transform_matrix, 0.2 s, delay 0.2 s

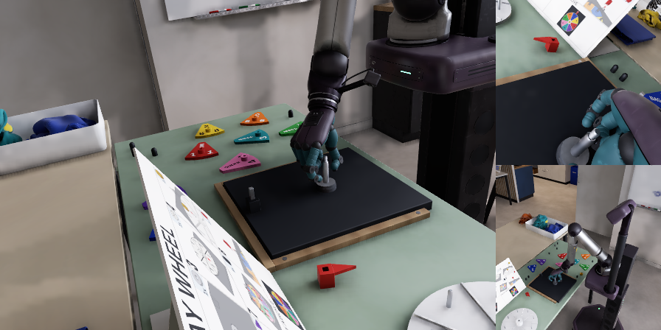R 415 184 45, -6 22 -97, 86 50 6, 28, tips 16 17 107, 16 77 108, 6 43 66, -10 42 59, -22 40 54. Base. Camera 758 813 448, -25 -86 -45, -93 34 -12
matrix: -0.504 0.862 -0.055 0.415 0.836 0.503 0.218 0.184 0.215 0.063 -0.974 0.045; gripper: 0.028; thumb: 0.016 0.017 0.107; index: 0.016 0.077 0.108; middle: 0.006 0.043 0.066; ring: -0.010 0.042 0.059; little: -0.022 0.040 0.054
base: 0.000 0.000 0.000

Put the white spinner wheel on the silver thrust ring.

matrix: -0.505 0.861 -0.055 0.415 0.836 0.504 0.216 0.184 0.213 0.063 -0.975 0.096; gripper: 0.029; thumb: 0.016 0.016 0.107; index: 0.016 0.078 0.108; middle: 0.006 0.044 0.075; ring: -0.009 0.040 0.064; little: -0.021 0.039 0.059
